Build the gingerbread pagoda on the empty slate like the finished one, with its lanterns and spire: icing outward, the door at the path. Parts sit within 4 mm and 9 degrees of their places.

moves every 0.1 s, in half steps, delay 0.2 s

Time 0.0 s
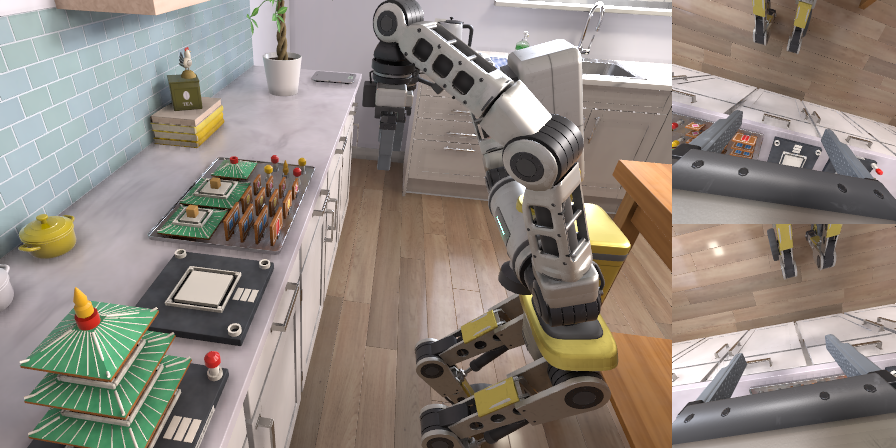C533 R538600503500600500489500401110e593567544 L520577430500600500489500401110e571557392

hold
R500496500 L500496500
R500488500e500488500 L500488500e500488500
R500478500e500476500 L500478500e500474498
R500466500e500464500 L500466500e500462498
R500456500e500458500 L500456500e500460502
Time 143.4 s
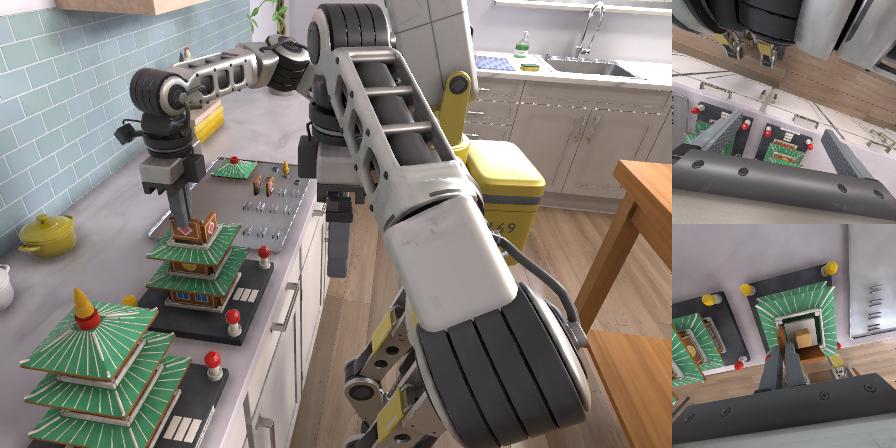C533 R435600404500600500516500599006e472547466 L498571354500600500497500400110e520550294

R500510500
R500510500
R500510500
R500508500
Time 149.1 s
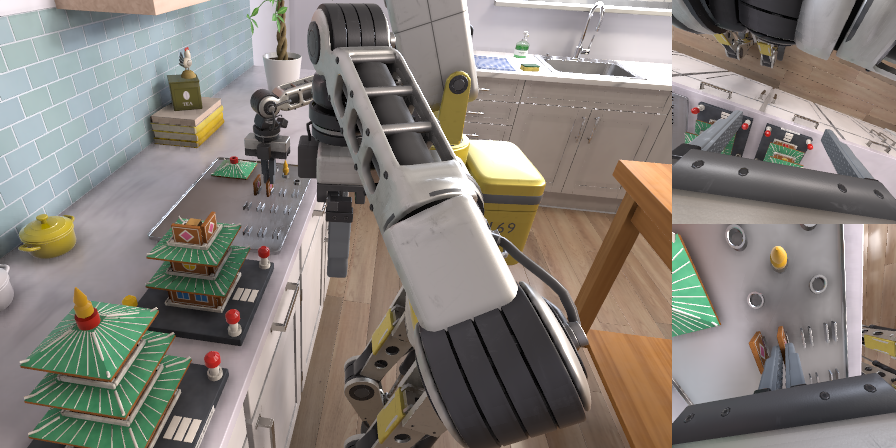C533 R456637515500600500599500484006e521571545 L498571354500600500497500400110e520550294

R494406482500490500500
R486410449500472500500
R478430424500452498500
R475452420500436498500
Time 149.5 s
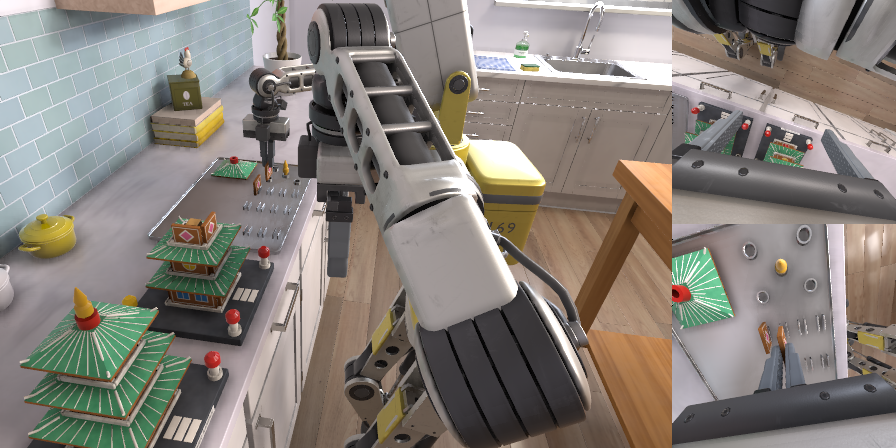C533 R455620513499600500599501489006e519566544 L498571354500600500497500400110e520550294

R476468422500426500500e444460468
R478472424500424500500
R478472422498424500500
R476472422498424500500
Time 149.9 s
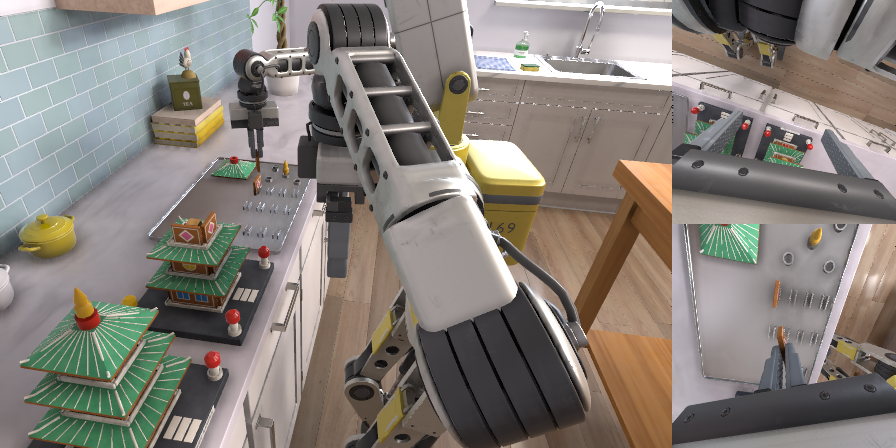C533 R450610496500600501593500537006e507558537 L498571354500600500497500400110e520550294

R476472424500424500500
R476472424500424500500
R478472422498424500500e452476451
R478472422498424500500e455476448
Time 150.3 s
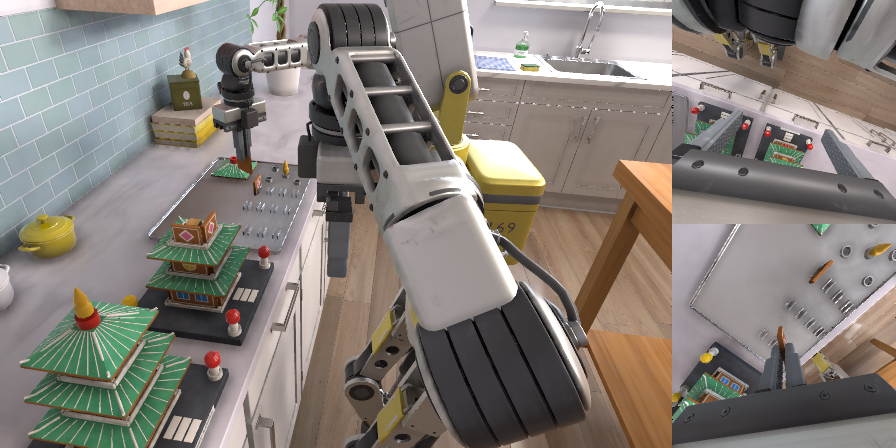C533 R445604479500600501558499582006e495553527 L498571354500600500497500400110e520550294

R476472422500424502500
R476472424500424502500
R478472424500424500500
R478472424500424500500
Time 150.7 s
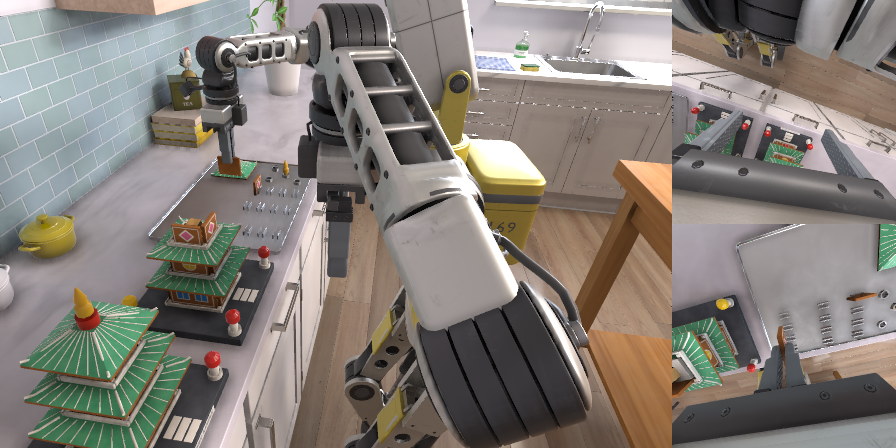C533 R440598462500600500504500600006e485549515 L498571354500600500497500400110e520550294

R476474422500424500500
R476474422500424500500
R476476422500424500500
R476478422498424500500
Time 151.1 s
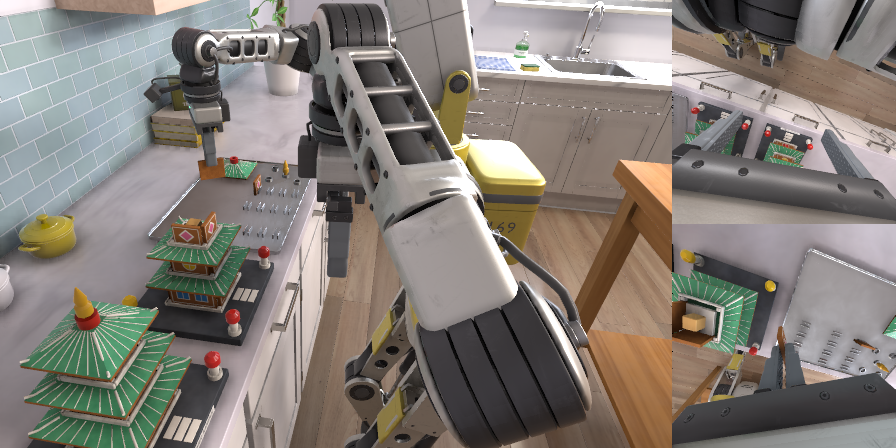C533 R435592445500600501449500586006e477548500 L498571354500600500497500400110e520550294

R477482420498424500500
R475484418500424502500
R475492418500434502500
R477506420500452500500
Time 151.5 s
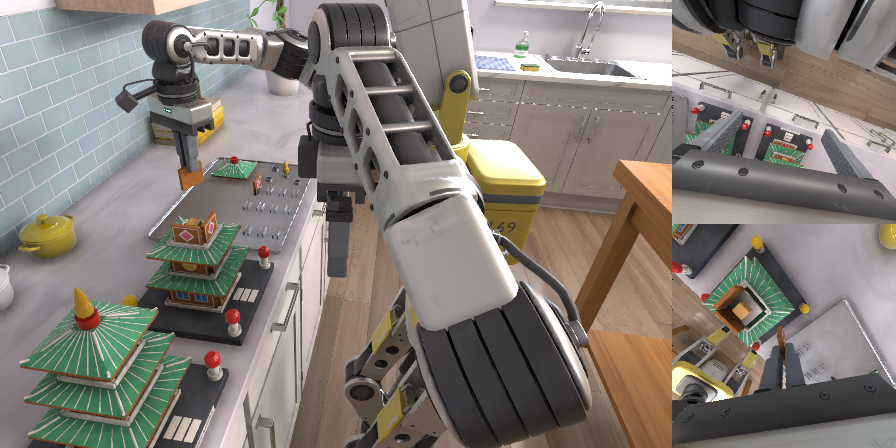C533 R430587428501600500411501545006e471548482 L498571354500600500497500400110e520550294

R484526438500472500500
R499550469
R508556494
R510546500
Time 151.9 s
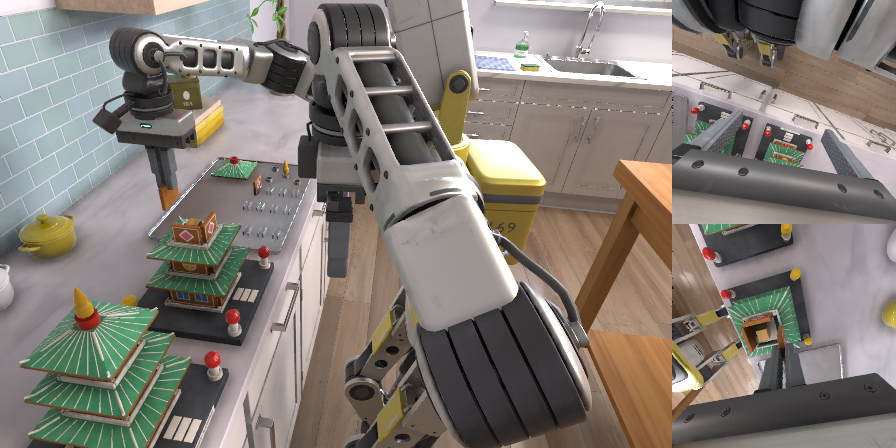C533 R427590413501600500401501516006e470552468 L498571354500600500497500400110e520550294

R508528500e499504514
R504512499
hold
hold
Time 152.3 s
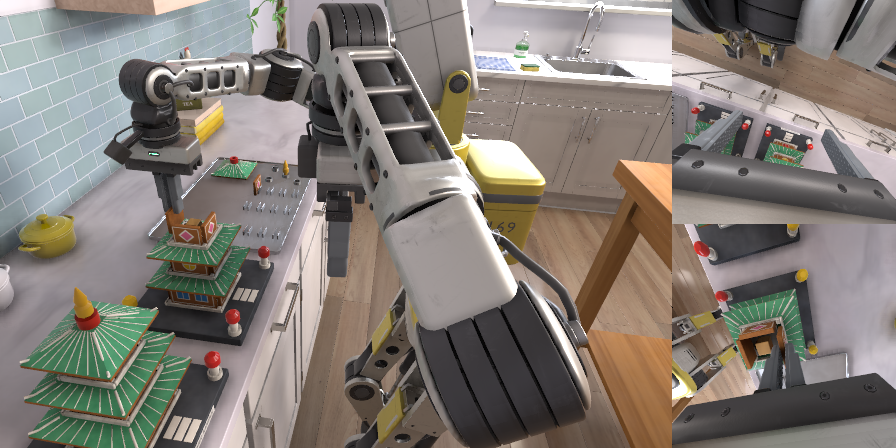C533 R428599412500600500401500516006e469554471 L498571354500600500497500400110e520550294

R500500500
R502504500
R504506501
R504508501
R502508500
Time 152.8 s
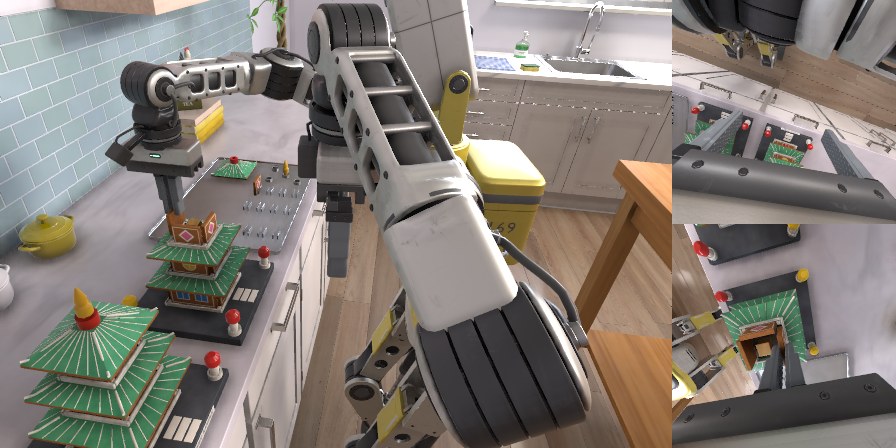C533 R429600412500600500401500516006e469554472 L498571354500600500497500400110e520550294

R500510500
R500510500
R500510500
R500510500
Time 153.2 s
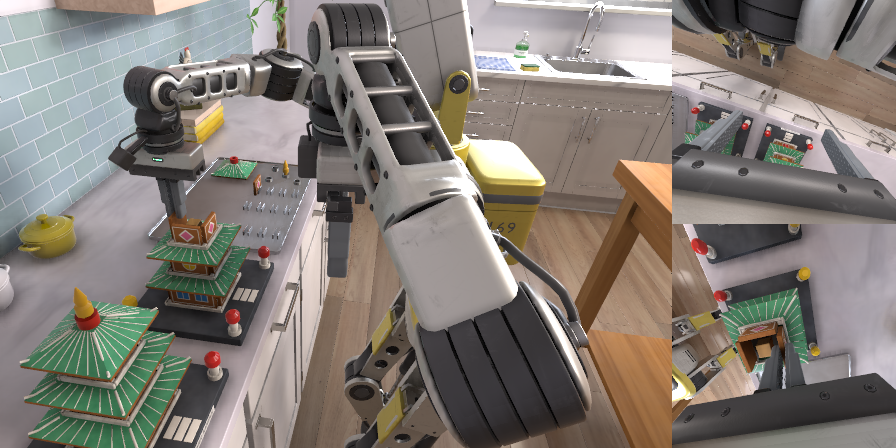C533 R429601413500600500401500516006e468555472 L498571354500600500497500400110e520550294

hold
hold
hold
R500500500500500500509
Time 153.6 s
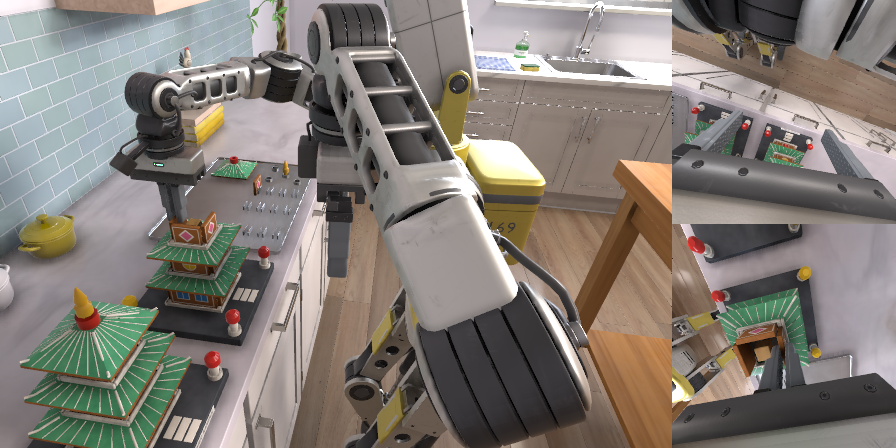C533 R429603413500600500401500516006e468555473 L498571354500600500497500400110e520550294

hold
hold
hold
R500494500
